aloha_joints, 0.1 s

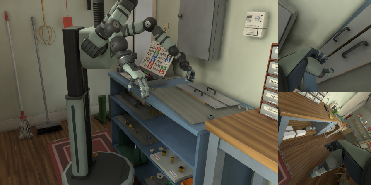R joints 140 5 -78 121 -49 3 -4, 343 -539 247, 0 0 -100, 77 -64 0, 81, tips 13 -10 103, 18 89 104, 3 90 105, -11 90 102. L joints 114 -15 11 73 40 -16 41, 621 165 93, -1 4 -100, -71 -70 -2, 30, tips 13 -18 105, 18 -61 105, 3 -60 105, -11 -61 102. Torso joints 755. Base. Camera 439 -1436 566, -9 94 -33, 99 10 1
[1.995, -0.253, 0.197, 1.281, 0.696, -0.278, 0.719, 0.37, 0.013, -0.018, 0.105, 0.018, -0.061, 0.105, 0.003, -0.060, 0.105, -0.011, -0.061, 0.102, 2.451, 0.090, -1.358, 2.111, -0.864, 0.058, -0.064, 1.00, 0.013, -0.010, 0.103, 0.018, 0.089, 0.104, 0.003, 0.090, 0.105, -0.011, 0.090, 0.102, 0.755, 0.000, 0.000, 0.000]

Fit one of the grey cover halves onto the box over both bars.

[1.893, -0.281, 0.202, 1.071, 0.648, -0.288, 0.549, 0.37, 0.013, -0.018, 0.105, 0.018, -0.060, 0.105, 0.003, -0.060, 0.105, -0.011, -0.062, 0.102, 2.452, 0.089, -1.358, 2.112, -0.864, 0.058, -0.065, 1.00, 0.013, -0.010, 0.103, 0.018, 0.089, 0.104, 0.003, 0.090, 0.105, -0.011, 0.090, 0.102, 0.755, 0.000, 0.000, 0.000]
